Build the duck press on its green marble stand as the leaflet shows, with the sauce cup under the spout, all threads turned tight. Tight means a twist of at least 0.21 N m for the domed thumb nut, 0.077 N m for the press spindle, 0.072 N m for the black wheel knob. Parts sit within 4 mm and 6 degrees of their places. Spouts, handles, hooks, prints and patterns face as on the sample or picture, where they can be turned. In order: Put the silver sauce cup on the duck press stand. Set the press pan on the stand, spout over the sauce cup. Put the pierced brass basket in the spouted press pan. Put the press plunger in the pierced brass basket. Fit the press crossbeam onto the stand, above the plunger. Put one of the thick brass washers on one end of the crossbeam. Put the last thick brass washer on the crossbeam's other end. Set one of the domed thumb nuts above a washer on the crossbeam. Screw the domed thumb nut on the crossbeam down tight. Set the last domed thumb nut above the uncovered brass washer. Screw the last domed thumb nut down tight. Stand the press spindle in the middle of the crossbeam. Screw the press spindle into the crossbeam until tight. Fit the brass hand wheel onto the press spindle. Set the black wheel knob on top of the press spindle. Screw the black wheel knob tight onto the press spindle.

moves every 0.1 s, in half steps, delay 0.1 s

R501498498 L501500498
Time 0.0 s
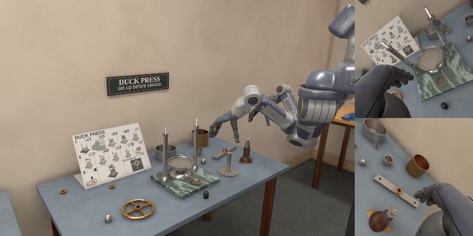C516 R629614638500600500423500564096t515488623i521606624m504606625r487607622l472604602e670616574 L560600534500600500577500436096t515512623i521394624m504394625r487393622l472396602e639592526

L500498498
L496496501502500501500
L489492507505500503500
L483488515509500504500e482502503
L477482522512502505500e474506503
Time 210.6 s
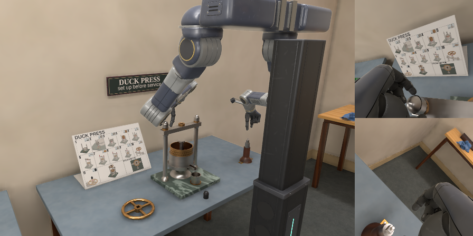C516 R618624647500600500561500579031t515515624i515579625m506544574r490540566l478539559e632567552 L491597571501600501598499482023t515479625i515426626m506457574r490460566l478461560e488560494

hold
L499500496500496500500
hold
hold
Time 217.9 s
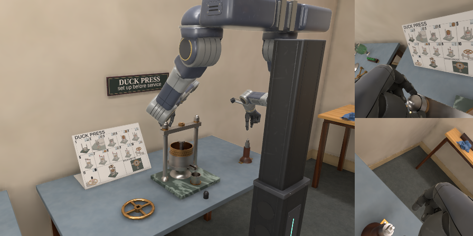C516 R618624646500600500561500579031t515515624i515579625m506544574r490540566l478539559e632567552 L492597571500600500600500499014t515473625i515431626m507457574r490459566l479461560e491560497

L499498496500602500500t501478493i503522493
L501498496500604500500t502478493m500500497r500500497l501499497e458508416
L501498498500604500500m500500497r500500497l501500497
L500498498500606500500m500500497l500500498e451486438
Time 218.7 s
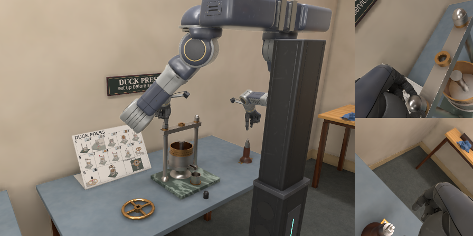C516 R618624646500600500561500579031t515515624i515579625m506544574r490540566l478539559e632567552 L492598570500600500512500401012t516473624i515434625m507457567r490460560l479461554e471557469

L500500498500590500500
L500498498500590500500t500478493m500499498r499499498l500499499
L500500500500592500500
L500500500500598500500
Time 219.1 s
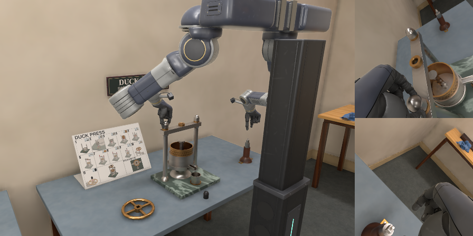C516 R618624646500600500561500579031t515515624i515579625m506544574r490540566l478539559e632567552 L491598570499600500439500421012t516472624i515434625m507456564r490459558l479460552e463547475

L500498500498604500500
L500498500498606500500t499479493m500499499r500499499l500499499
L502498500498600500500e545448610
L502498500498582500500
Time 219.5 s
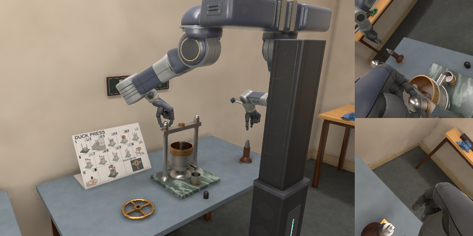C516 R618624646500600500561500579031t515515624i515579625m506544574r490540566l478539559e632567552 L491598570499600501401499486013t516472624i515434625m507455563r490459557l478459551e467539494

L502498500500560500500
L502496500500532500500
hold
hold
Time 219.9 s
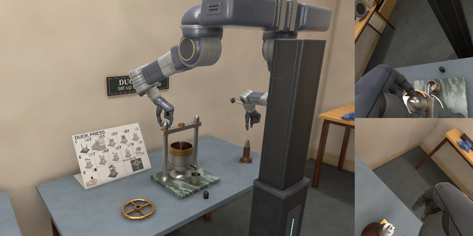C516 R618624646500600500561500579031t515515624i515579625m506544574r490540566l478539559e632566552 L491598570500600501404500530013t517472624i515434625m507455562r490458556l478458551e474532508

L500498498500500500500
hold
L501498498
Lt498480493r500499500
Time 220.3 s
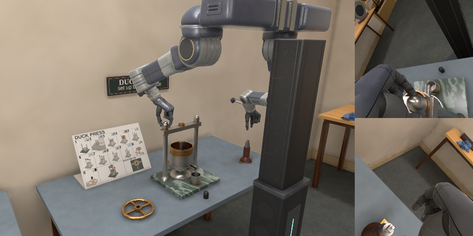C516 R618624646500600500561500579031t515515624i515579625m506544574r490540566l478539559e632566552 L491598570501600501405500531013t516472624i515433625m507455562r490458556l478458551e474532508

hold
Lt499490497i502511497
L504498499499496502500t501500500i500501500r500501500
L504498499499492502500t500501500i500499500
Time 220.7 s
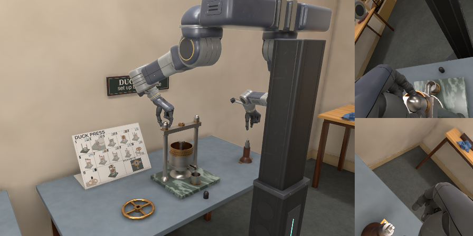C516 R618624646500600500561500579031t515515624i515579625m506544574r490540566l478539559e632566552 L491598570501600501405500531013t516472624i515433625m507455562r490457556l478458551e474532508

L504498499498490500500t500502500i500497500
L503500497498468500500t499503500i500496500
L501500496500428500500t499505500i500495500m500501503r500501502l500501501
L500500494500402500500t499505500i500497500m500501506r500503503l501503503e452546401
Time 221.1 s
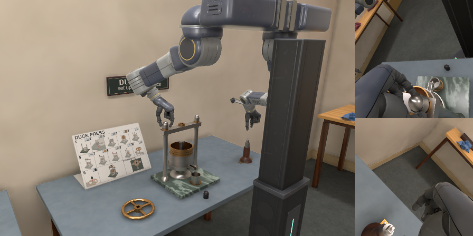C516 R618624647500600499561501579031t515515624i515579625m506544574r490540566l478539559e632566552 L492598571499600500401499511019t517476624i515429625m507455563r490458556l478458551e472534504

L500498494500396500500t499503500r500501506l500501504
L500498494502398500500m499500506l500501503
L503498495502398500500m499500506r500500503l500499504
L504498499501402498500m500501505r500500502l501501504e513548429
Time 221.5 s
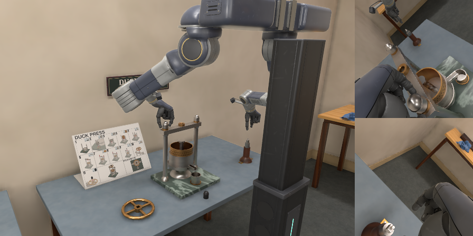C516 R618624646500600500561500579031t515515624i515579625m506544574r490540566l478539559e632566552 L491598570499600500422499437023t516480624i515427625m506456570r490460562l478460555e464545482

L504496501501406498500r500500502l501501504
L502496500500408500500r500500502
L501498498500406500500r500500502
L500498498502404500500r500500502
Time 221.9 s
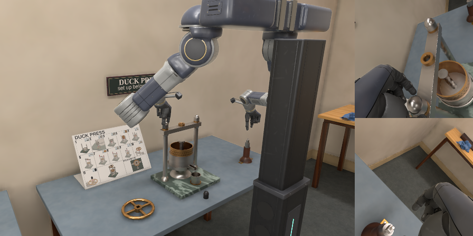C516 R618624646500600500561500579031t515515624i515579625m506544574r490540566l478539559e632566552 L492598570500600500483500401023t516480624i515426625m507457574r490460565l479461559e468554470

L500498498500400500500
L499500496500396500500
L499502496498394500500e548516560
L500502498498394500500
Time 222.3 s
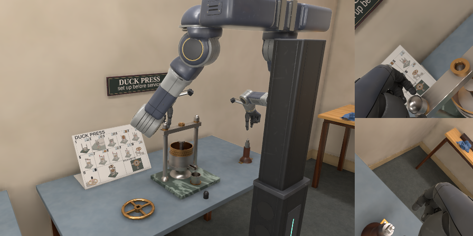C516 R618624646500600500561500579031t515515624i515579625m506544574r490540566l478539559e632566552 L492597570501600501556500417023t515480624i515426625m507457574r490460566l479461559e481564473

L498502499499394502500
L499502496498396500500e538478591
L501500496498412500500
L501498496498434500500
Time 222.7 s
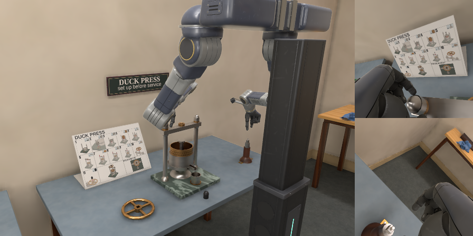C516 R618624647500600500561500579031t515515624i515579625m506544574r490540566l478539559e632566552 L491598571500600501598500481023t516480624i515426625m507457574r490460566l479461559e489562490

L500498494498464500500
L500498494500488500500
L499498496500498500500
hold
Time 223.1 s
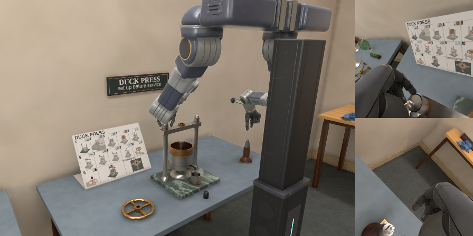C516 R618624646500600500561500579031t515515624i515579625m506544574r490540566l478539559e632566552 L492598570500600501600500504023t515480624i515426625m507457574r490460566l479461559e493560498

Lt500497500i500503500
L500500498500502500500t499489500i500511500
L500500498498504500500t500496500i501504500
L501500496498508500500t501489498i502511498m500500498r500499498l500500498
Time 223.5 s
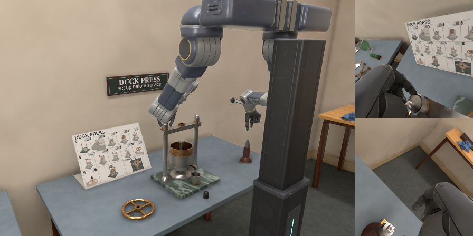C516 R618624646500600500561500579031t515515624i515579625m506544574r490540566l478539559e632566552 L491598571500600500600500504016t515475624i515431626m507457574r490460566l479461559e493560498

L501500496500516500500t502483495i503517494m500500497r500500497
L499500496500548498500t501482494i502520493m500500497r500500497l501500497
L499500496500584498500t501480494i502521493m500500497r500500497e460518432
L501498496500602500500t501483495i502517495m500500497r500500497l501499497
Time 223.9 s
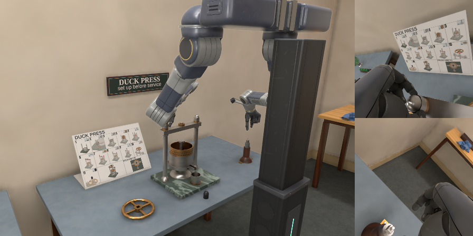C516 R618624647500600500561501579031t515515624i515579625m506544574r490540566l478539559e632566552 L491598571500600499597500476013t516473624i515433625m507457571r490460563l479461557e491561494

L501498496502604500500t501481495i503518495m500500497r500500497e460514415
L501498496502604500500t501480494i503519494m500500497r500500497l500500498
L499498496500606500500m500500497r500500497l500500498
L500498498500604500500m500500497l500500498e447474456
